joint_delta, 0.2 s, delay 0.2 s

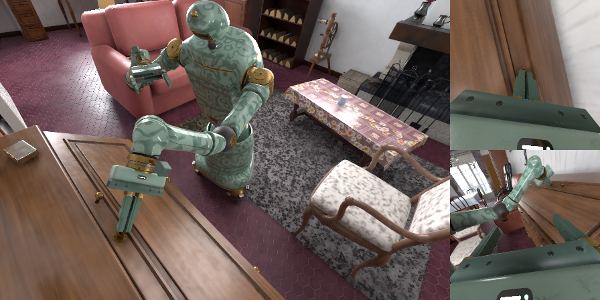R joints 60 40 -22 147 -130 65 -2, 495 -50 998, 41 90 -14, 91 -42 -2, 110. L joints 93 10 -16 61 22 -95 -80, 877 330 962, 74 37 -56, 66 -50 55, 4. Torso joints 127. Camera 922 607 1406, -58 -41 -70, -62 78 6

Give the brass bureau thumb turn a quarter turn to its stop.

R501500500521500501501500 L492505500512505504490497
